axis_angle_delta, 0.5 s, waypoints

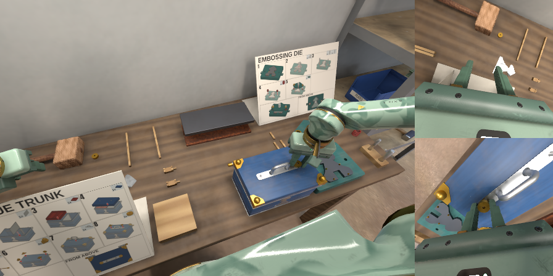R 311 -416 957, 0 0 -100, 49 87 1, 24. L 475 312 1072, 49 5 -87, 10 -99 0, 44. Base. Camera 100 -26 1503, 59 -21 -78, -34 -94 0

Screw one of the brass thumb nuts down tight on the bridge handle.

right position: 0.0 0.0 0.0; rotation: 0.00 0.00 -1.00 63.5; gripper: 0.0
left position: 0.0 0.0 0.0
base: 0.0 0.0 0.0
